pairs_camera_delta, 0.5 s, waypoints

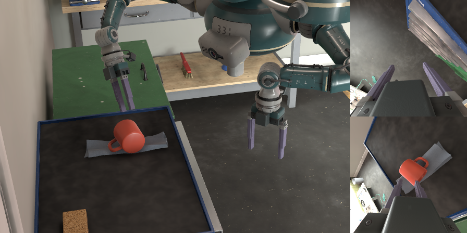R -151 -30 1834, 27 96 6, -67 15 73, 34. L 252 91 1622, 3 86 51, -83 -26 50, 80. Camera 1036, -3 -86 -51

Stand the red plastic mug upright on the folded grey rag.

R: position x=-5 y=-4 z=+27 rotation rx=-14.0 ry=-12.7 rz=-9.7 | L: position x=+0 y=+0 z=+0 rotation rx=+0.0 ry=+0.0 rz=+0.1
